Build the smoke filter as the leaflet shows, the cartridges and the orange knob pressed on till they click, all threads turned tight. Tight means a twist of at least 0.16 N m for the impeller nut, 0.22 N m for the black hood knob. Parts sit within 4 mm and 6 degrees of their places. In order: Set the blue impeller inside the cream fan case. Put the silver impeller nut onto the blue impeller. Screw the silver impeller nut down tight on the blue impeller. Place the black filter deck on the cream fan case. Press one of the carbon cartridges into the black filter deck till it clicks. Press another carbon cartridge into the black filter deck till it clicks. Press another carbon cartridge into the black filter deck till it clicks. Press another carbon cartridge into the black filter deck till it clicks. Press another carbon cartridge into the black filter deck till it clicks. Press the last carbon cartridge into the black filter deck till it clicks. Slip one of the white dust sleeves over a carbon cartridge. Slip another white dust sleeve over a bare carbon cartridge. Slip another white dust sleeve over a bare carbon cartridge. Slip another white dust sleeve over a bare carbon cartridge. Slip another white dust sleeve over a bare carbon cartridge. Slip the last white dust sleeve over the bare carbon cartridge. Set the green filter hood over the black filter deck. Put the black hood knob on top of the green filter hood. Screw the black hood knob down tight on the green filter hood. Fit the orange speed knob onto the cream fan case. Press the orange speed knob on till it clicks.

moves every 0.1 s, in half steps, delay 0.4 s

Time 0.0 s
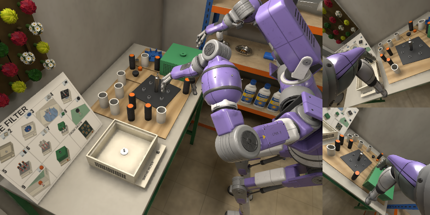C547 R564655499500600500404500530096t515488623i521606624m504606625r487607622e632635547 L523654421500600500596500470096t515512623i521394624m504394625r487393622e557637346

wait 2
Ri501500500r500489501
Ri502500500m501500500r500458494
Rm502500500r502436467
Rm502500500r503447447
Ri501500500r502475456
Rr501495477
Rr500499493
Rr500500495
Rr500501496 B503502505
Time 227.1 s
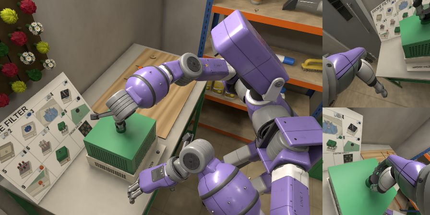C547 R468670391500600501482499598031t514523624i524570625m506570625r490543556e525629418 L498673328500600500599500511096t515512623i521394624m504394625r487393622e574650282

R497502501499454497500t500499500i501502500m500502500e479488567
R499502502499426497500t500499500i500503500m500503500e470490598
R499500502498408499500t500497500i500505500m500505500
R502500501496392499500r500498504
R502500501499382497500t501498499r500497506
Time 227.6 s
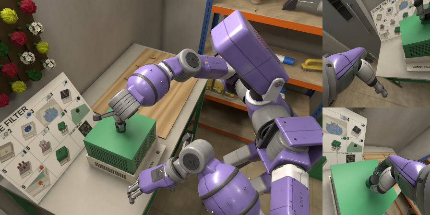C547 R467670392500600501471499596035t513520624i524571625m506571625r490543556e525627422 L498673328500600500599500511096t515512623i521394624m504394625r487393622e574650282

R502500501499376497500t501499500r500497507
R503500499499376497500t501500500m500501500r500499506
R501500498499376497500r500500504e502536599
R500500500499378497500
R500500500499386497500r500500501
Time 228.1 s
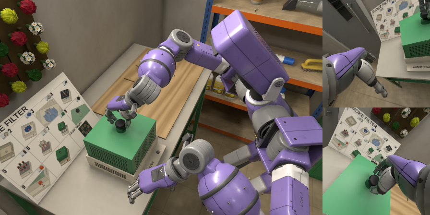C547 R467670392500600501403500525044t515517624i524576625m506576625r490540562e520625456 L498673328500600500599500511096t515512623i521394624m504394625r487393622e574650282

R499500502498390499500
R497502501496392499500e487546500
R498500499497392497500e483550472
R499500497499390497500
R501502498499392497500
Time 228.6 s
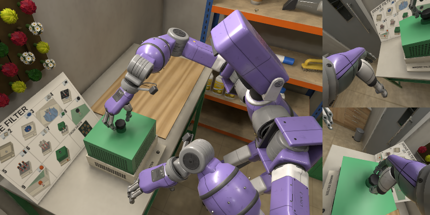C547 R468670392500600502424501435044t515517624i524576625m506576625r490540565e520634472 L498673328500600500599500511096t515512623i521394624m504394625r487393622e574650282

R501502498498412499500
R503502499498456499500
R502500501
hold
hold
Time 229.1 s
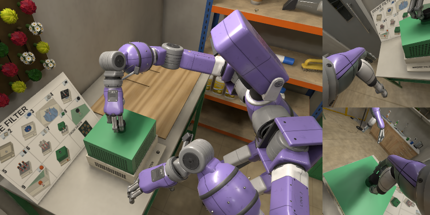C547 R467670392500600500511500401044t515517624i524576625m506576625r490540566e515644462 L498673328500600500599500511096t515512623i521394624m504394625r487393622e574650282

R501500498500504500500t500505500i500495500m500496500
R501500498500506500500
R500500500500508500500t500505500i500495500m500496500
R500500500500508500500t500504500i500495500m500496500
R500500500500508500500t500504500i500495500m500496500
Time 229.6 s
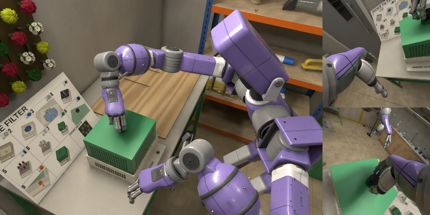C547 R468670392501600500522500402044t515517624i524576625m506576625r490540566e515644456 L498673328500600500599500511096t515512623i521394624m504394625r487393622e574650282

R500500500502514501500t500499500i499500500m500496500
R497500501502550501500t501504499i499498499m500499499
R497500501500590500500t501511498i499495499m500497499r500500498
R501500503499610502500t502518496i499491498m500495498r500500497e521476580
R502500501499608502500t502518496i499490498m500493498
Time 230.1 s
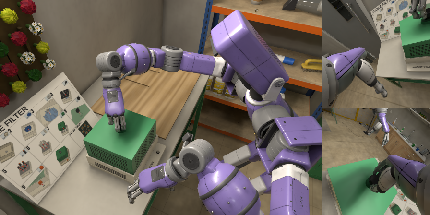C547 R468670391500600500513500401034t514521625i524570626m506571625r490540566e515644459 L498673328500600500599500511096t515512623i521394624m504394625r487393622e574650282

R503500499497606501500i498489498m500492498r500500497
R501500498497612501500r500500497
R500500500499614502500t504516496
R500500500502616501500r500501497e498452435
R499500497502620501500
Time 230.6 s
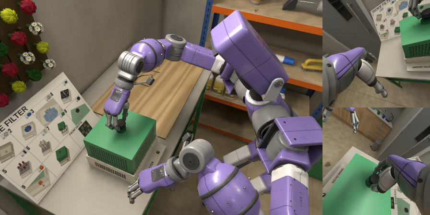C547 R468670392500600501430501428031t513524624i524570626m506570625r490540562e519638473 L498673328500600500599500511096t515512623i521394624m504394625r487393622e574651282

R499500497501624503500
R498500499501626503500t503518496r500501498e501482381
R500502500502622501500e511480372
R500500500502614501500e520486375
R500500500502598501500t504518496m500494498r500501499
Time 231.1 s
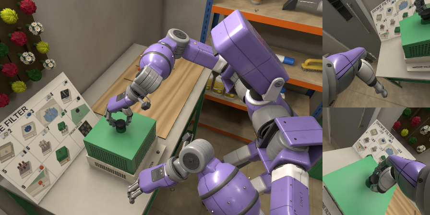C547 R468670392500600500401500515031t514523624i524570626m506569625r490541559e519629462 L498673328500600500599500511096t515512623i521394624m504394625r487393622e574650282

R500502500503584499500e524518394
R500502500503570499500e532512395
R501500498502540501500
hold
R499500502500502500500
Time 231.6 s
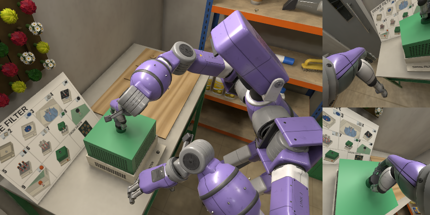C547 R468670392500600500458500591031t513523624i524569626m506569625r490542557e521627432 L498673328500600500599500511096t515512623i521394624m504394625r487393622e574651282

hold
R498500499t503512498i499494499m500496499
R498500499500496500500t501503500i500498500m500499500
R500500500500492500500t500499500i500501500m500501500
R499500502500490500500t500498500i500501500m500501500
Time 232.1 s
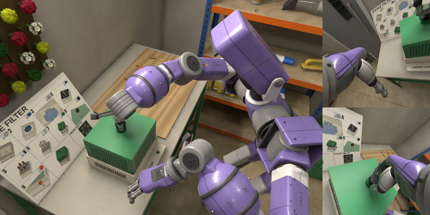C547 R468670392500600501483499598031t514523624i524569626m506569625r490543556e525628419 L498673328500600500599500511096t515512623i521394624m504394625r487393622e574651282

R500502500501478498500t500498500i500502500m500502500e490492533
R500502500501450498500t500498500i500503500m500503500e479490569
R498500499498424499500t500496500i500506500m500505500r500499502
R499498502498404499500t501497500r500499505
R500500500499390497500i500503499m500503500r500498506
